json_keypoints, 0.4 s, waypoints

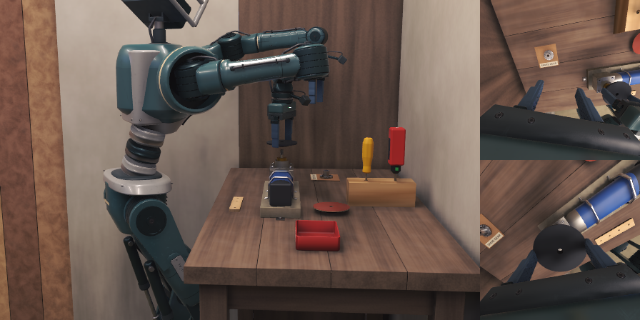R 381 -113 168, 0 1 -100, -79 -61 -1, 88. L 569 -7 283, 0 0 -100, -78 -62 0, 62. Base. Camera -495 -1704 448, 41 89 -18, 91 -42 0
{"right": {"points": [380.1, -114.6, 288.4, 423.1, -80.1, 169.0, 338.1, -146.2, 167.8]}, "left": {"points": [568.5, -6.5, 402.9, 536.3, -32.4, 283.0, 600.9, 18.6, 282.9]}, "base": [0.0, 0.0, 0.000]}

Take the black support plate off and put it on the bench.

{"right": {"points": [443.1, -163.7, 281.0, 478.1, -126.0, 161.7, 410.2, -199.2, 160.4]}, "base": [-0.2, 0.0, 0.000]}
